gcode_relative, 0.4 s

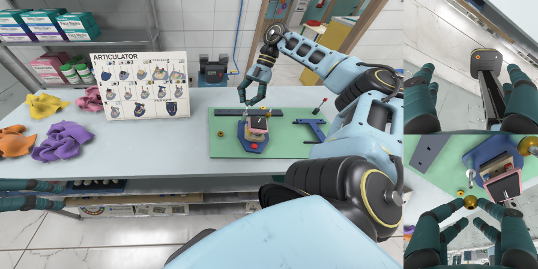R 409 -449 165, -12 44 -89, -96 -27 0, 18, tips 19 -17 130, 19 17 131, -19 11 129, -19 -12 129. L 350 216 214, 0 0 -100, 0 -100 0, 112, tips 19 66 131, 19 -66 131, -19 -66 131, -19 66 131. Base. Head -33 50. Camera 117 -43 512, 54 -35 -76, -55 -84 0

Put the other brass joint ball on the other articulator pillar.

T1 G91 G1 X1.5 Y-6.8 Z-15.1 A0.6 B0.0 C0.1 S3.2
